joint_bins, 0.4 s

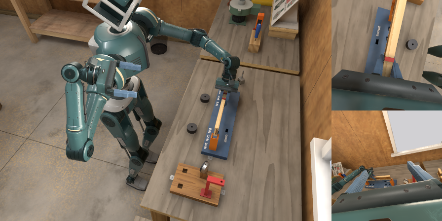R joints 17 67 72 142 -76 95 36, 265 -331 551, 94 29 -19, 27 -96 -11, 110. L joints 70 20 -68 72 -96 79 -42, 549 28 163, 0 -41 -91, -100 -2 1, 18. Torso joints 483. Base. Camera 592 -898 1128, -24 61 -75, 94 33 -4

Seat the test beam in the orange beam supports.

128 128 128 128 128 128 128 255 125 127 127 125 127 125 125 0 128 128 128 128
